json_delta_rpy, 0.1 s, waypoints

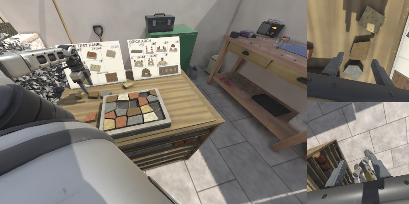R 345 -383 208, 0 0 -100, -72 -70 1, 58. L 260 671 94, 0 -1 -100, 76 65 -1, 66. Base. Head 37 47. Camera 104 48 497, 54 41 -73, 60 -80 0

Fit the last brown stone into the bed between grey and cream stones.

{"right": {"position": {"x": 0.0, "y": -0.2, "z": 0.0}}, "left": {"position": {"x": 0.5, "y": 6.2, "z": -1.4}, "rotation": {"roll": 0.6, "pitch": 0.2, "yaw": 1.6}}, "head": {"pan": -0.5, "tilt": 0.0}}
